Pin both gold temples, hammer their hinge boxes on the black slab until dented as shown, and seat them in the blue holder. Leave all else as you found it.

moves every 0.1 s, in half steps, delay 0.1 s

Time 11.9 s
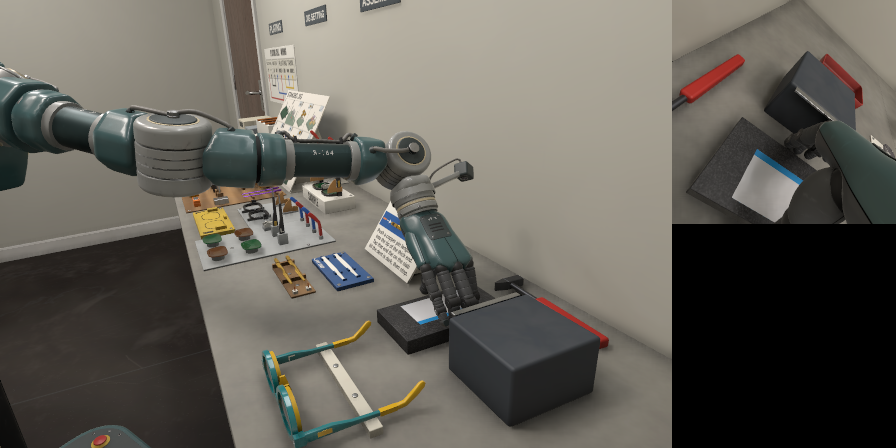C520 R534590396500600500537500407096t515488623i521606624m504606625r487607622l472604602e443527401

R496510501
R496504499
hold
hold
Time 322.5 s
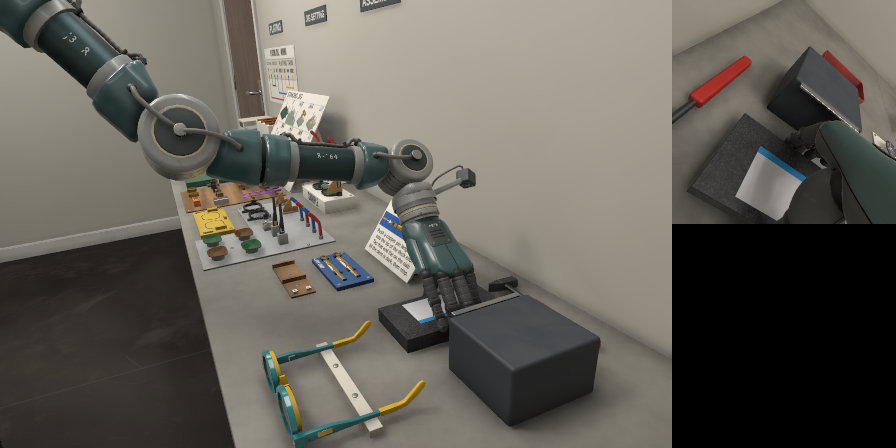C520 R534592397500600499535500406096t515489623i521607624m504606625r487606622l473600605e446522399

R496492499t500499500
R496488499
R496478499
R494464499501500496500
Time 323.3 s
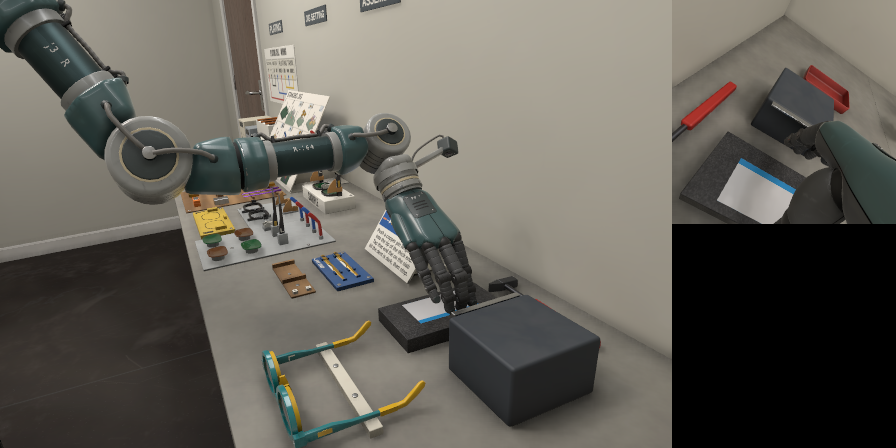C520 R530576397520598499535492407096t515488623i521606624m504606625r487606621l473601604e434530388

R451418500499500445500e422528443
R455422501499500445500e429520448
R462436500497500453500e443512463
R471452502497500465500
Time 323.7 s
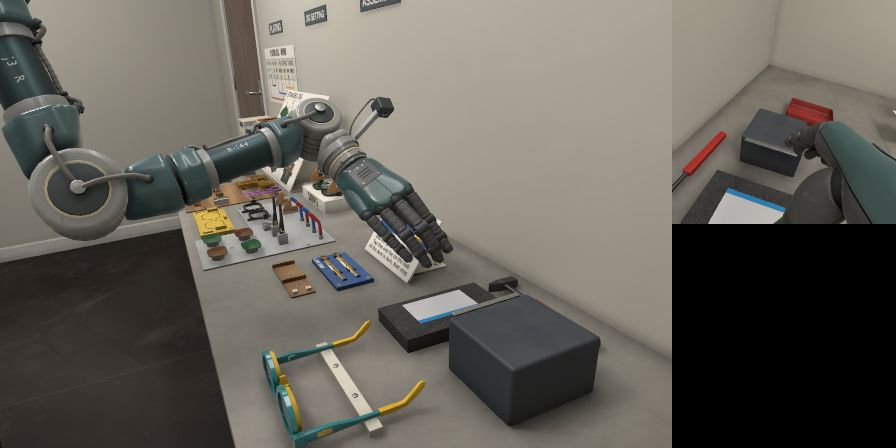C520 R523560397554584498529479407096t515488623i521606624m504606625r487606621l473601604e418534378

R484472501499500480500
R494490501
hold
hold
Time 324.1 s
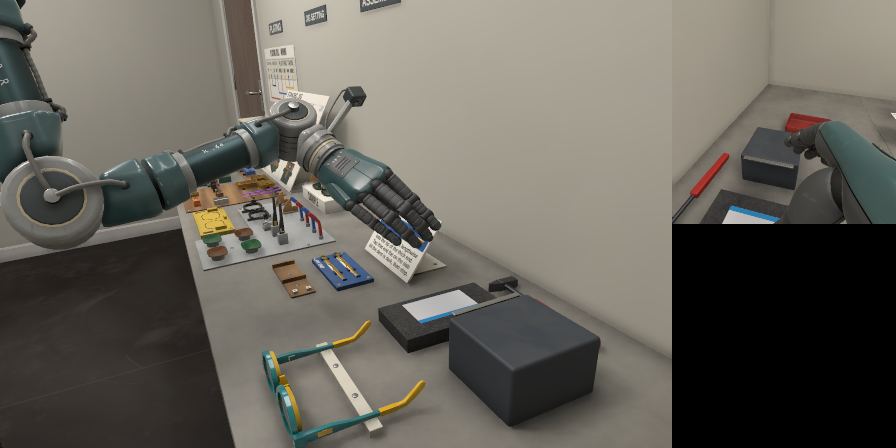C520 R521556397561579497527476407096t515488623i521606624m504606625r487606621l473601604e415535376

hold
hold
hold
R500500500
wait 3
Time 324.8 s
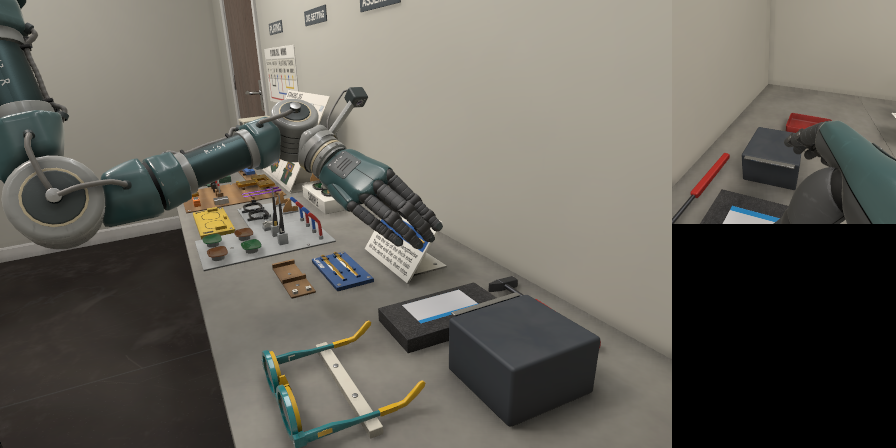C520 R521556397561579497527476407096t515488623i521606624m504606625r487606621l473601604e415535377

hold
hold
hold
hold
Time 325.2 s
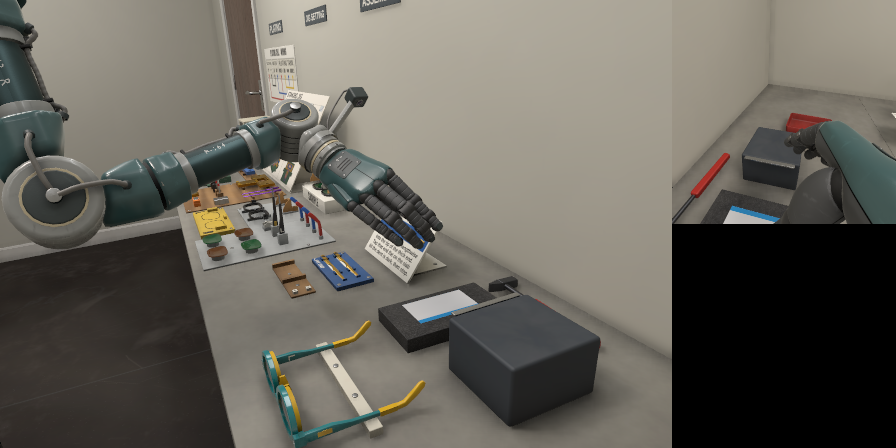C520 R521556398561579497527476407096t515488623i521606624m504606625r487606621l473601604e415535377

hold
hold
hold
hold
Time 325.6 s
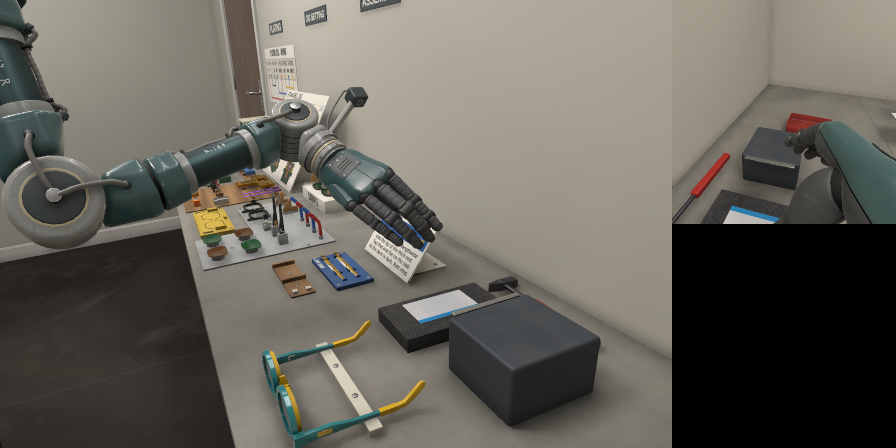C520 R521556398561579497527476407096t515488623i521606624m504606625r487606621l473601604e415535377

done
